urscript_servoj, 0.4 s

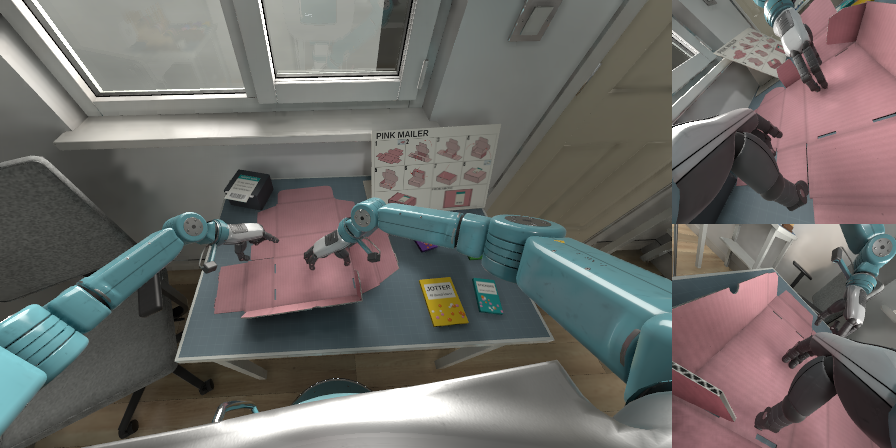R joints 58 21 -83 69 86 -45 -50, 466 -42 23, 0 -4 -100, 8 100 -4, 83, tips 15 -2 124, 21 96 125, 4 96 125. L joints 47 30 -58 66 84 -43 -52, 536 155 34, 5 -7 -100, -47 88 -8, 52, tips 16 -6 121, 15 -102 125, 6 -44 74. Torso joints 326. Base. Camera 135 -11 654, 60 -9 -80, -15 -99 0
servoj([1.0111, 0.3702, -1.4456, 1.1970, 1.4986, -0.7784, -0.8696]) # right
rq_move(35) # right
set_thumb([0.015, -0.002, 0.124]) # right
set_index([0.021, 0.096, 0.125]) # right
set_middle([0.004, 0.096, 0.125]) # right
servoj([0.8190, 0.5311, -1.0140, 1.1436, 1.4623, -0.7560, -0.9024]) # left
rq_move(117) # left
set_thumb([0.016, -0.006, 0.121]) # left
set_index([0.015, -0.102, 0.125]) # left
set_middle([0.006, -0.044, 0.074]) # left
set_torso([0.326])
set_base([0.000, 0.000, 0.0000])

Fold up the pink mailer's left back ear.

servoj([0.9747, 0.3643, -1.4414, 1.1585, 1.5047, -0.7521, -0.9201]) # right
set_index([0.021, 0.097, 0.125]) # right
servoj([0.8072, 0.5307, -0.9777, 1.0619, 1.5166, -0.7005, -0.9370]) # left
rq_move(139) # left
set_thumb([0.016, -0.015, 0.107]) # left
set_middle([0.006, -0.044, 0.075]) # left
